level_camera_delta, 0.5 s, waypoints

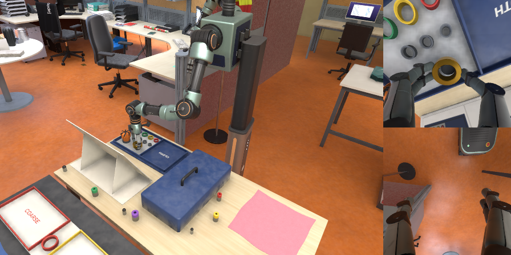R 47 739 1954, 0 100 0, -45 0 -89, 126, tips 0 -75 146, 12 74 147, -12 74 147. L -271 925 1220, 0 100 0, 39 0 -92, 48, tips 0 33 145, 12 -32 146, -12 -32 146. Base. Camera 966, 2 55 84, 100 -4 0

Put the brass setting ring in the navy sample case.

R500500501500500500500 L500512500500500500486t500486497i500510498m500510498 B500500500
